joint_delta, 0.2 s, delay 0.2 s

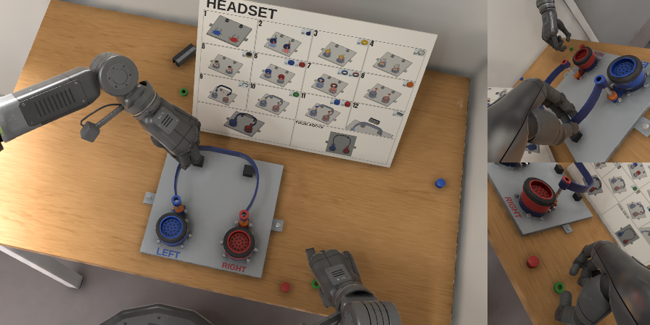R joints -24 42 10 123 53 -60 -18, 312 -318 23, 0 0 -100, 87 50 0, 14, tips 17 26 106, 17 67 108, 7 44 74, -10 40 66, -21 39 59. L joints 70 17 -83 63 116 -66 -80, 477 -17 78, -4 -14 -99, 36 92 -14, 0, tips 15 -40 125, 23 -55 126, 6 -54 126, -9 -40 59, -20 -38 55. Torso joints 302. Base. Camera 116 -204 1083, 35 6 -93, 21 -98 1

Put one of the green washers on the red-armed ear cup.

R501494490486495514490501i500500500m500500499r500500500l501500499 L489495501487497503488500t502481492i498509497m499510495r500500499l501499500 B500500500
